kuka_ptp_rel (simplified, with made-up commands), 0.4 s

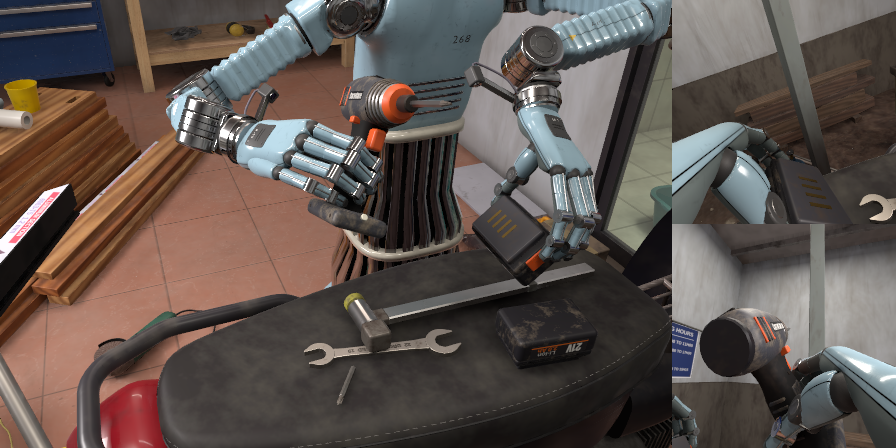R joints 4 62 21 99 127 -38 -25, 557 -347 241, 33 71 -62, 83 9 54, 35, tips 16 64 128, 24 115 128, 7 115 127, -11 116 123, -27 115 106. L joints 99 37 -81 102 44 -67 108, 602 -122 153, -5 -35 -94, -100 2 4, 107, tips 18 -29 127, 25 -153 127, 6 -151 127, -12 -152 123, -27 -148 107. Torso joints 306. Camera 1140 -594 598, -78 29 -55, 35 94 0

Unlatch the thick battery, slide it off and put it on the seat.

R: PTP_REL {A1 2.65, A2 -5.03, A3 2.89, A4 -1.91, A5 -3.45, A6 -3.76, A7 -16.10}
R: GRIP(19.7)
L: PTP_REL {A1 6.26, A2 0.49, A3 -4.91, A4 -3.64, A5 6.57, A6 -5.97, A7 -12.50}
L: GRIP(92.0)
SET_torso({t1 0.9})
